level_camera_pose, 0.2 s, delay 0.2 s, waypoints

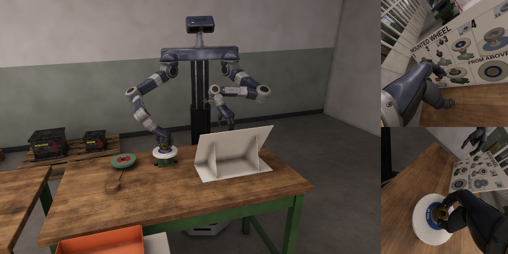R -177 660 1324, -1 100 0, 99 1 12, 31, tips 14 24 124, 24 71 125, 6 71 125, -10 40 61, -20 39 54. L 193 581 1388, 0 100 0, -62 0 79, 66, tips 15 -6 124, 24 -87 125, 6 -87 125, -9 -40 66, -21 -39 59. Base. Camera 782, -1 38 93, 100 3 0
R456665581499600500599501512031t500500500i500500500m500500500r500500500l500500500 L548645597500600500438500579066t500500500i500500500m500500500r500500500l500500500 B500500500

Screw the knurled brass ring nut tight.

R456665581499600500575501434017t503520495i499491498m500490497r500501497l500500498 L548645597499600501438499579066l500500499 B501500500
